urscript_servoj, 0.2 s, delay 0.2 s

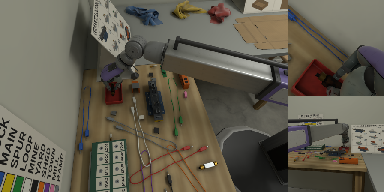R joints 25 94 306 16 -60 -28, 875 -318 46, 0 0 -100, 100 -2 0, 0, tips 15 37 122, 16 62 122, 7 33 70, -8 29 64, -17 31 57. Torso joints 495. Base. Camera 804 128 625, -8 -55 -83, -99 14 0
servoj([0.4338, 1.6370, 0.306, 0.2807, -1.0480, -0.4802])
rq_move(255)
set_thumb([0.015, 0.037, 0.122])
set_index([0.016, 0.062, 0.122])
set_middle([0.007, 0.033, 0.070])
set_ring([-0.008, 0.029, 0.064])
set_little([-0.017, 0.031, 0.057])
set_torso([0.495])
set_base([0.000, 0.000, 0.0000])

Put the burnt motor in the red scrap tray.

servoj([0.4340, 1.6070, 0.305, 0.2860, -1.0182, -0.4899])
set_thumb([0.016, 0.051, 0.116])
set_index([0.018, 0.048, 0.118])
set_middle([0.007, 0.032, 0.070])
set_ring([-0.008, 0.029, 0.063])
set_little([-0.017, 0.031, 0.058])
